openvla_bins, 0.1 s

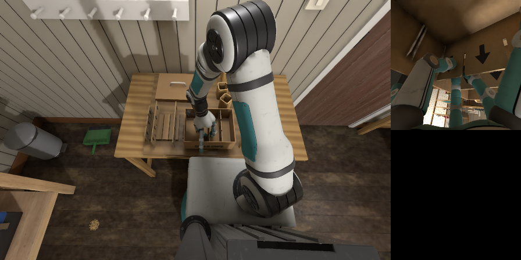R 68 23 880, 25 68 69, 97 -16 -20, 14, tips 0 -13 145, 112 -36 129, 9 13 147, -9 13 147, -107 -35 134. Base. Camera 902, 0 -42 -91

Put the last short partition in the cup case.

128 125 122 128 128 128 23 128 128 128 128 128 128 128 128 128 128 128 128 128 128 128 128 128 128
